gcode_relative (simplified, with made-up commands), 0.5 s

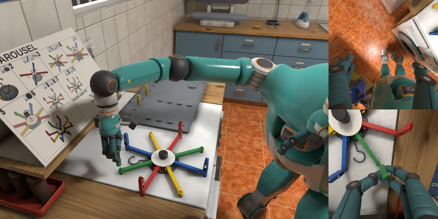R 670 -254 90, 3 12 -99, 64 76 11, 0, tips 0 -8 144, 12 11 147, -12 -2 142. L 346 136 206, 0 0 -100, 0 -100 0, 126, tips 0 75 145, 12 -74 147, -12 -74 147. Base. Camera 807 272 589, -43 -73 -54, -86 51 -1

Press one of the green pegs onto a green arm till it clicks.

T1 G91 G1 X1.1 Y2.0 Z-10.4 A0.0 B0.1 C-0.6 S0.0
T1 M100 (index) 0.0 -1.1 0.0
